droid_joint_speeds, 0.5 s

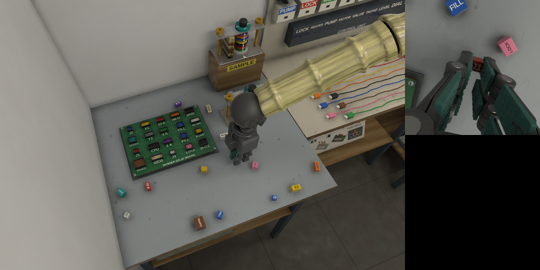R joints 114 46 43 97 -75 -60 -13, 768 -336 870, -1 0 -100, -80 60 1, 12. Torso joints 656. Base. Camera 646 99 1679, 27 -47 -84, -88 -48 -2

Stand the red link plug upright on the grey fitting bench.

[-0.07, 0.01, -0.03, -0.06, -0.02, 0.05, -0.09, 0.92, -0.001, 0.000, 0.000, 0.000]
